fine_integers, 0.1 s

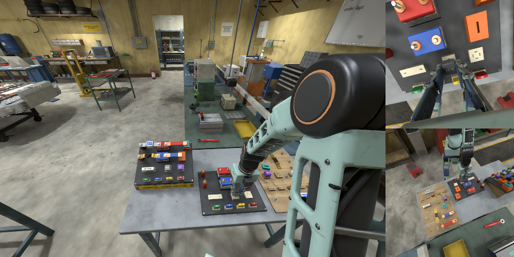R 392 87 61, 0 0 -100, 43 -90 0, 27. Base. Camera 1 168 691, 75 30 -59, 37 -93 0
39193,8697,6051,-30607,-6908,-18,2661,0,0,0

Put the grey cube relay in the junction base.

39191,8697,5802,-30607,-6911,-15,0,3,0,0
